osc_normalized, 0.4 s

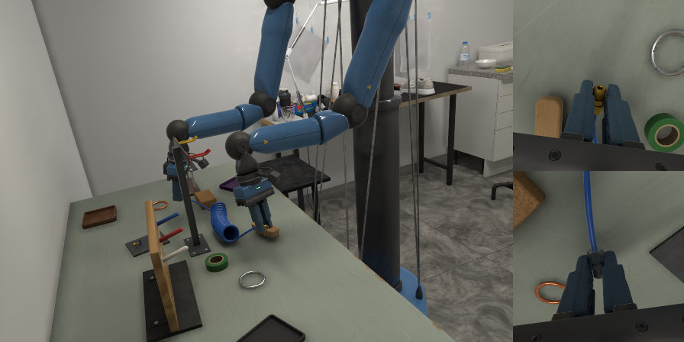R 548 -317 87, 14 -15 -98, 73 69 0, 15. L 515 73 89, 0 24 -97, 100 -4 -1, 15. Base. Camera 1110 823 622, -58 -73 -36, -74 66 -13

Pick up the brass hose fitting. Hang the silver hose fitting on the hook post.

[-0.071, 0.083, 0.197, -0.164, -0.180, 0.154, 1.00, 0.032, -0.047, 0.184, 0.228, -0.046, -0.382, 0.97, 0.000, 0.000, 0.000]
